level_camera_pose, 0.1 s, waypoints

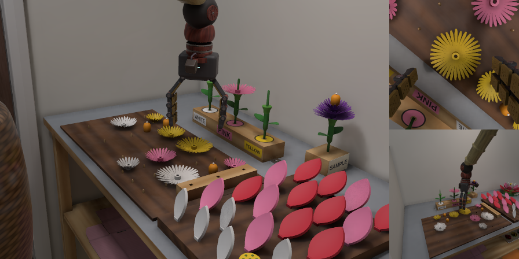R 16 409 1073, 0 100 0, -98 0 19, 109. Camera 489, 1 37 93, 100 -3 0
R504602518500600500402500519109

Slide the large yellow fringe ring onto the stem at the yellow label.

R503606517500600500401500514109
